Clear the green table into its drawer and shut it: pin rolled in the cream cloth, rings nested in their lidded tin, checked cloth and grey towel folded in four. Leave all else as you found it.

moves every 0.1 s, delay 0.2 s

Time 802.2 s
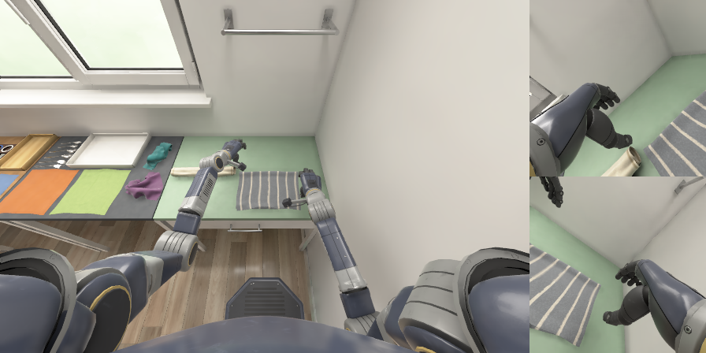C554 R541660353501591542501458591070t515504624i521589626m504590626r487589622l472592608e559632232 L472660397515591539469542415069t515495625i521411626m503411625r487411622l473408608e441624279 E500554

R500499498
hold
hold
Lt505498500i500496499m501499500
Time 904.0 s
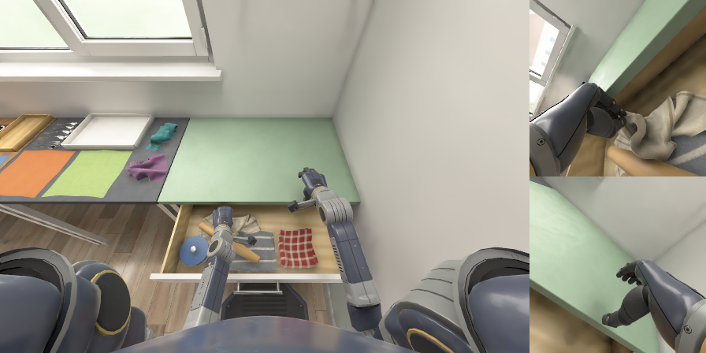C554 R539647342497594534491466594080t515500624i521594626m503595625r487595622l473594607e559631228 L459682327478591534500535406000t517461623i523450625m505458623r488446620l472451609e462623209 E500554

L501482497502501497500
L500482498501501497500
L500483498501502497500
L500490499
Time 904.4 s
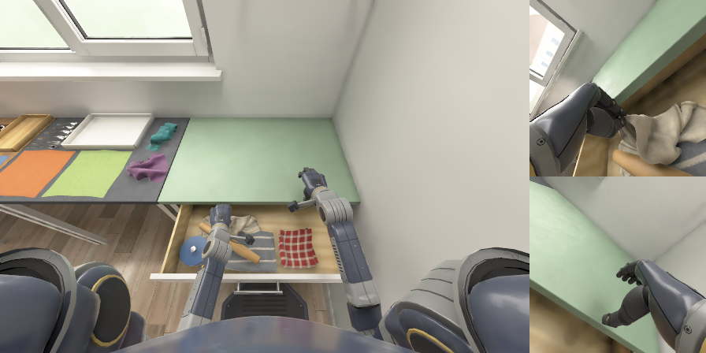C554 R539647342497594534491466594080t515500624i521594626m503595625r487595622l473594607e560631228 L460674326483592536500537407000t517461623i523451625m505458623r488446620l472451609e458622207 E500554

L500497499500500499500
hold
hold
hold
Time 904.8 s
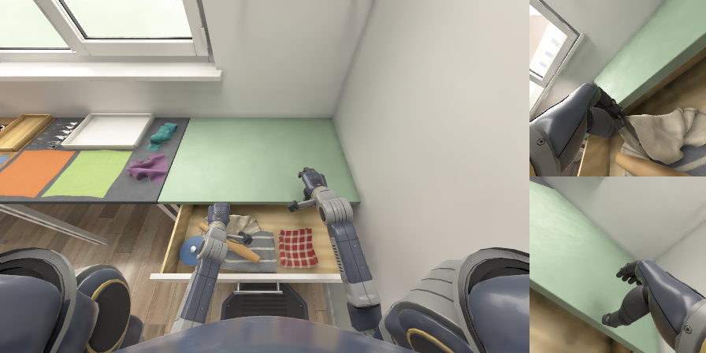C554 R539647342497594534491466594080t515500624i521594626m503595625r487595622l473594607e560631228 L460671326486592537499537407000t517461623i523451625m505458623r488446620l472451609e456622206 E500554

hold
hold
L499500499
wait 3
L500490500502501499500
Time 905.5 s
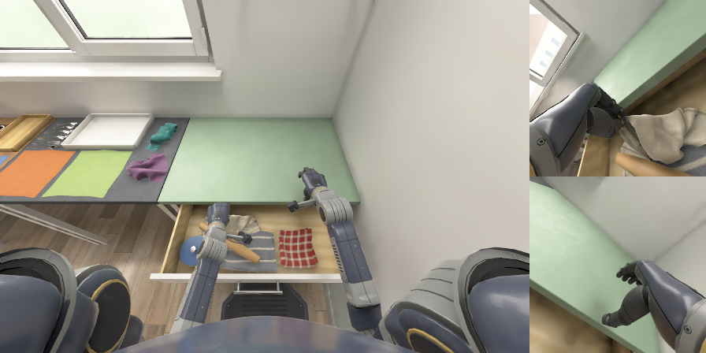C554 R539647342497594534491466594080t515500624i521594626m503595625r487595622l473594607e560631228 L460671326486592537499537407000t517461623i523451625m505458623r488446620l472451609e456622206 E500554

L500481500504502498500
L500477500504503498500
L500478500504503498500
L500478500504503498500
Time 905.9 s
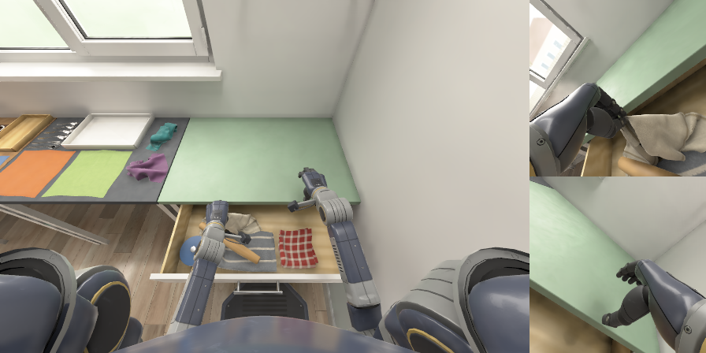C554 R539647342497594534491466594080t515500624i521594626m503595625r487595622l473594607e560631228 L460664326489591541498541409000t517461623i523451625m505458623r488446620l472451609e453621205 E500554

L500478500504503498500
L500478500504503498500
L500478501504503498500
L501477501504503498500
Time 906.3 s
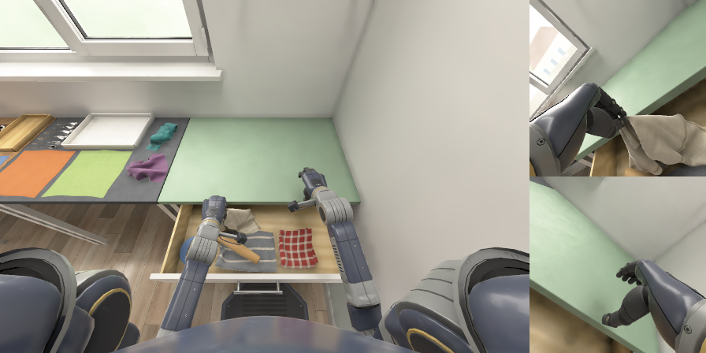C554 R539647342497594534491466594080t515500624i521594626m503595625r487595622l473594607e560631228 L460655327494588547495546411000t517461623i523451625m505458623r488446620l472451609e448620203 E500554

L501477501505503498500
L501478501505503498500
L502477501505503498500
L503476502506503498500
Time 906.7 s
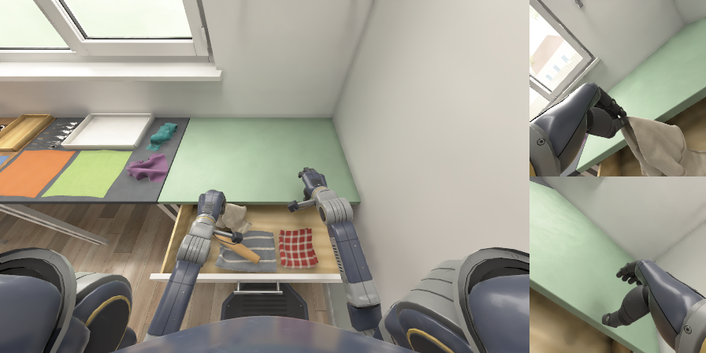C554 R539647342497594534491466594080t515500624i521594626m503595625r487595622l473594607e560631228 L461646328498586552493552415000t517461623i523451625m505458623r488446620l472451609e445620203 E500554

L503477502506503498500
L502477503505503499500
L502476503505503499500
L503476502506503498500
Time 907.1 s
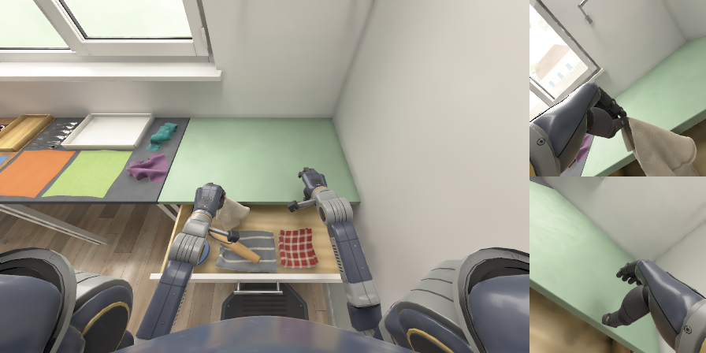C554 R539647342497594534491466594080t515500624i521594626m503595625r487595622l473594607e560631228 L462635330503581559490559420000t517461623i523451625m505458623r488446620l472451609e440620203 E500554

L503477502506503498500
L503477502506503498500
L503476503506503498500
L503476503505503498500
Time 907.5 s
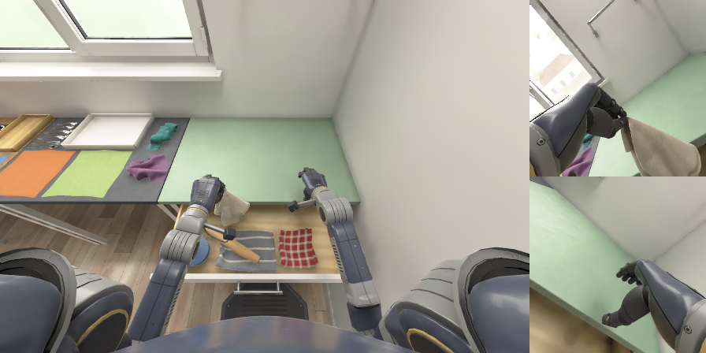C554 R539647342497594534491466594080t515500624i521594626m503595625r487595622l473594607e560631228 L463626331508576565488565425000t517461623i523451625m505459623r488446620l472451609e437620204 E500554

L503478502505503498500
L501487501
L500495500
L500499499
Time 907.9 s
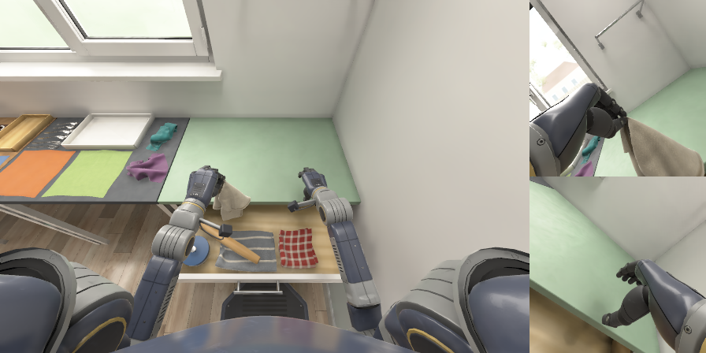C554 R539647342497594534491466594080t515500624i521594626m503595625r487595622l473594607e560631228 L465616333513571570487571431000t517461623i523451625m505459622r488446620l472451609e433622208 E500554

hold
hold
hold
hold
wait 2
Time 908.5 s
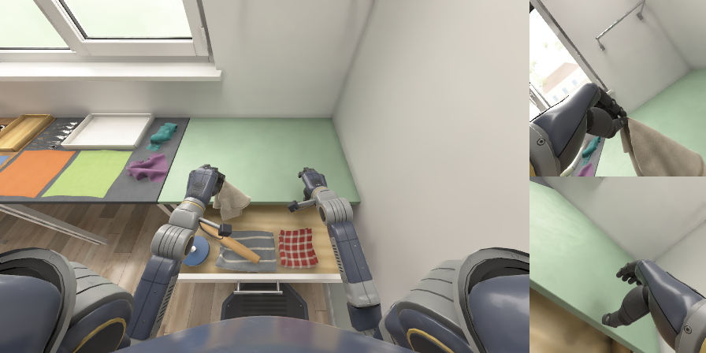C554 R539647342497594534491466594080t515500624i521594626m503595625r487595622l473594607e560631228 L465616333513571570487571431000t517461623i523451625m505459622r488446620l472451609e433622208 E500554

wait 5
L503499511499501500500
L506498522
L508498527499501501500
L508498527498501501500
L508498526498502500500
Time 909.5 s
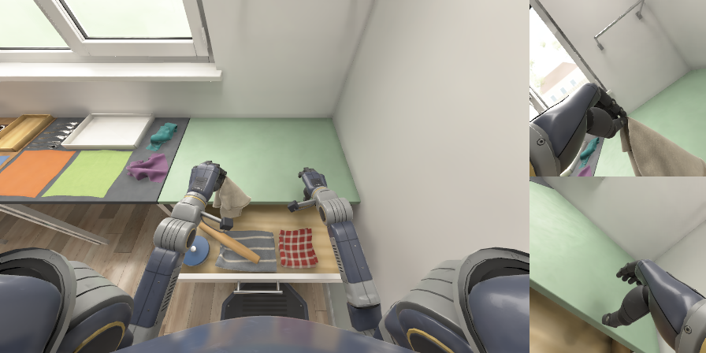C554 R539647342497594534491466594080t515500624i521594626m503595625r487595622l473594607e560631228 L467616339514571569486570430000t517461623i523451625m505459622r488446620l472451609e436627218 E500554

L508498525498501500500
L507499525499501501500
L507500525499501501500
L506501525498501500500
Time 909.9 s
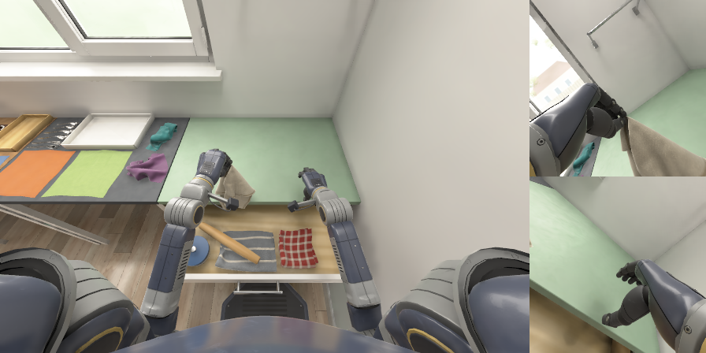C554 R539647342497594534491466594080t515500624i521594626m503595625r487595622l473594607e560631228 L470615351514574566485568428000t517461623i523451625m505459622r488446620l472451609e443632233 E500554

L506502526
L506504526499501501500
L505505525499501501500
L505505525
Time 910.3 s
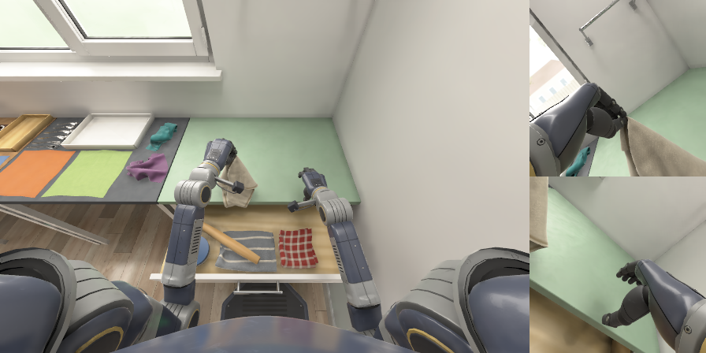C554 R539647342497594534491466594080t515500624i521594626m503595625r487595622l473594607e560631228 L473617363515575564483566427000t516461623i523451625m505460622r488446620l472451609e450633245 E500554

L505506525499500500500
L506505526499501500500
L506505526499501500500
L505505525499501500500
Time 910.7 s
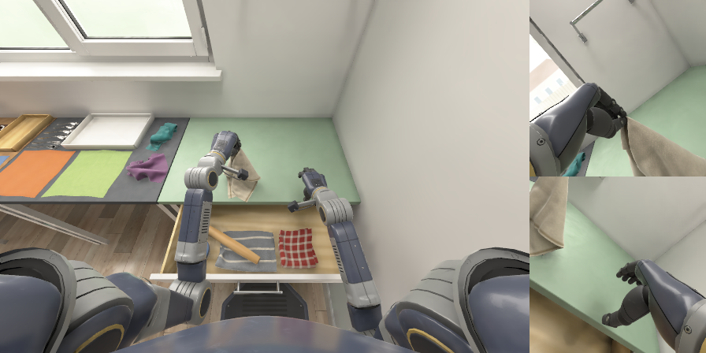C554 R539647342497594534491466594080t515500624i521594626m503595625r487595622l473594607e560631228 L475619373515577562482564425000t516461623i523451625m505460622r488446620l472451609e454632253 E500554

L505505525499500501500e512493523
L505505525499500501500e512492523
L505505523499501500500e509492521
L502503514
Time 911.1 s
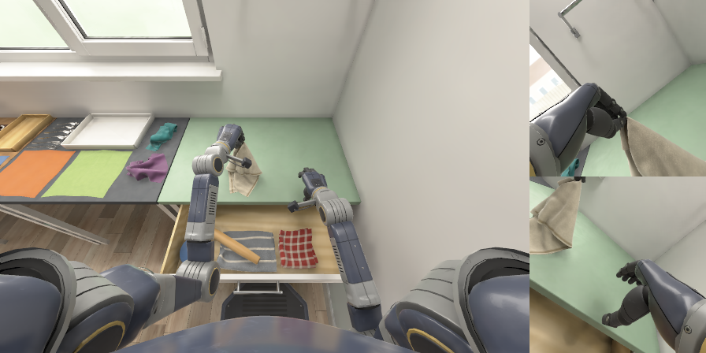C554 R539647342497594534491466594080t515500624i521594626m503595625r487595622l473594607e560631228 L478622386515578560480562424000t516461623i523451625m505460622r488446620l472451609e460629266 E500554

L501500504500500500500
hold
hold
hold
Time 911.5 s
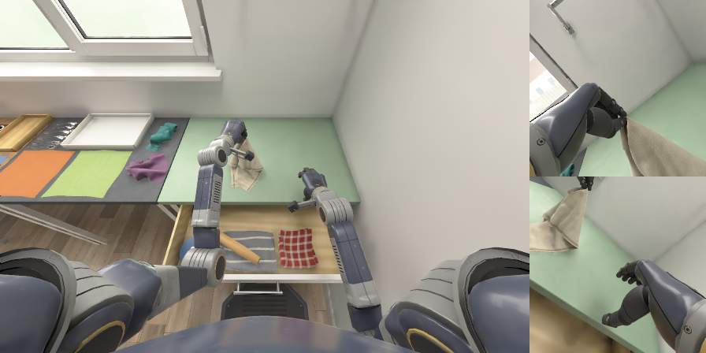C554 R539647342497594534491466594080t515500624i521594626m503595625r487595622l473594607e560631227 L479623391515579559480561424000t516461623i523451625m505460622r488446620l472451609e461627269 E500554

hold
L500501499
Re502503503 L500503499e500503501
Re501508504 L500506499e500507501
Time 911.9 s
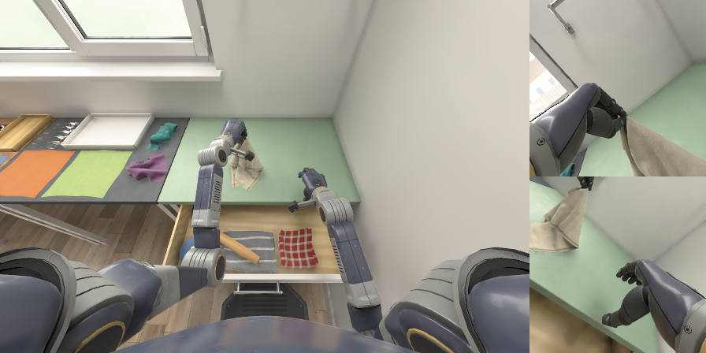C554 R539647342497594534491466594080t515500624i521594626m503595625r487595622l473594607e560631228 L479623391515579560480562424000t516461623i523451625m505460622r488446620l472451609e461627269 E500554

R500498499e497513506 L499510499e500512501
Re495517507 L499514499e500515501
Re494520508 L499516499e500517501
R499499499e493521509 L500517499e500518501
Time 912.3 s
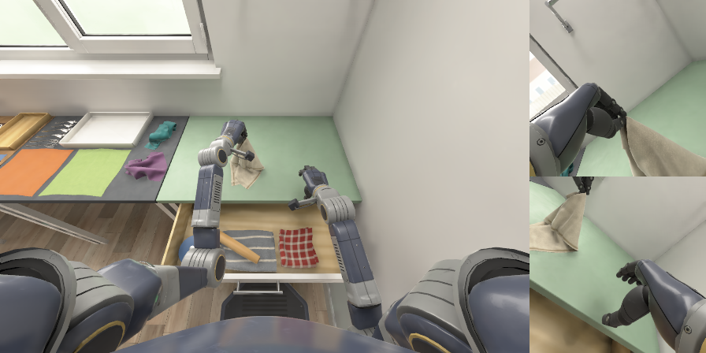C554 R539642342497594534491466594080t515500624i521594626m503595625r487595622l473594607e559631230 L479624391515579560480562424000t516461623i523451625m505460622r488446620l472451609e461627269 E500554

Re493521511 L500517499e500519501
Re493521511 L500517499e500518501
Re492518510 L500516499e500516501
R500500499e493515509 L500513499e501513501
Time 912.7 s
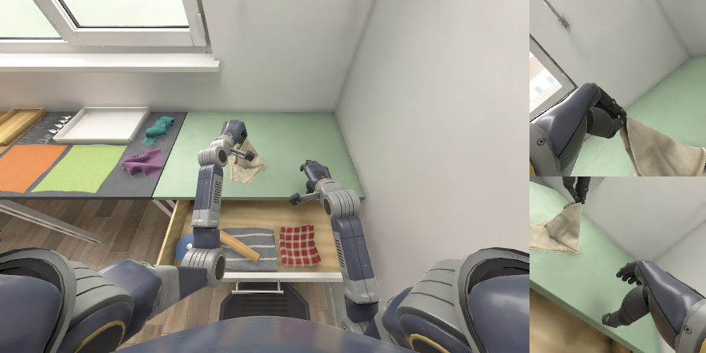C554 R539634342497594534491466594080t515500624i521594626m503595625r487595622l473594607e557632233 L479623391515579560480562424000t516461623i523451625m505460622r488446620l472451609e461627269 E500554

Re495511507 L500509499e501510501
L500505499t502479491e500506501
R500500499
hold
